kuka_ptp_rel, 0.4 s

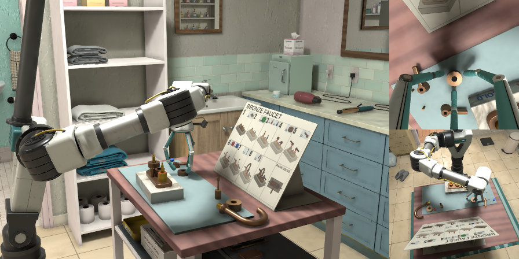R joints 122 18 -104 79 -70 86 24, 585 30 37, 0 0 -100, -82 -57 0, 54, tips 0 -34 199, 29 17 199, -29 17 199. Torso joints 190. Base. Camera -34 -1403 581, 41 88 -25, 91 -42 -1

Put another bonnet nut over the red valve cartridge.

PTP_REL {A1 -0.01, A2 -0.13, A3 -1.29, A4 0.37, A5 0.23, A6 -1.39, A7 -0.43}
GRIP(54.8)
